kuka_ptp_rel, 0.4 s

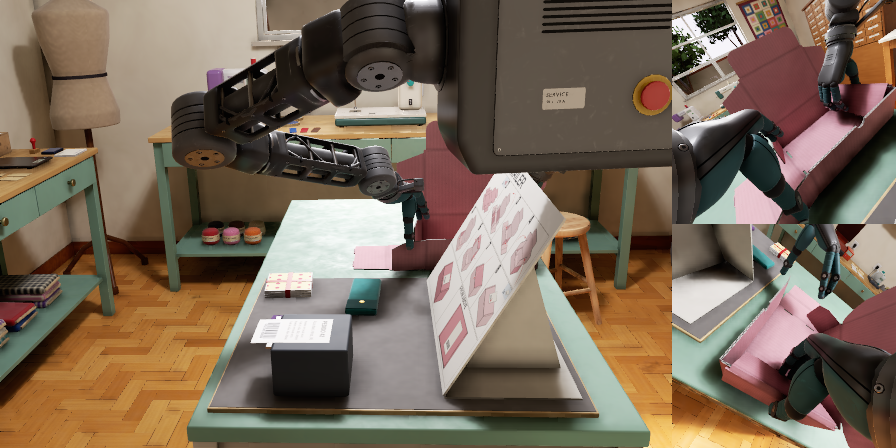R joints 48 34 -67 85 72 -63 -41, 523 -107 867, 0 -20 -98, 14 97 -20, 43, tips 15 16 125, 21 73 125, 4 75 124, -13 72 122. L joints 47 58 -84 116 10 -34 70, 485 125 908, 17 -24 -96, -89 39 -25, 96, tips 15 12 123, 21 -106 124, 4 -106 125, -13 -107 121. Torso joints 441. Base. Camera -870 338 1362, 95 -3 -31, -4 -100 -3

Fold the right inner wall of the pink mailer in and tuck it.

R: PTP_REL {A1 0.03, A2 -0.04, A3 0.01, A4 -0.08, A5 0.01, A6 -0.01, A7 -0.04}
R: GRIP(27.8)
L: PTP_REL {A1 -2.68, A2 -2.48, A3 2.83, A4 -4.91, A5 -5.78, A6 4.21, A7 2.66}
